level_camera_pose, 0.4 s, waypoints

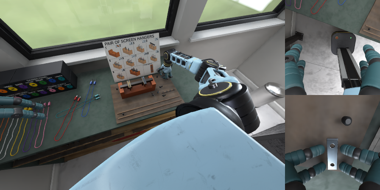R 188 629 573, 0 100 0, -49 0 87, 23, tips 19 -19 109, 19 20 109, -19 19 109, -19 -20 109. L -343 251 62, 0 100 0, 81 0 59, 112, tips 19 66 131, 19 -66 131, -19 -66 131, -19 66 131. Base. Head -36 58. Camera 630, 0 85 52, 100 0 0
R547657393500600500451500587023t500500500i500500500m500500500r500500500 L414563266500600500581500559112t500500500i500500500m500500500r500500500 B500500500 E500500

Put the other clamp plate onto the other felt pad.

R547658393500600500451500587007t500509500i500491500m500492500r500509500
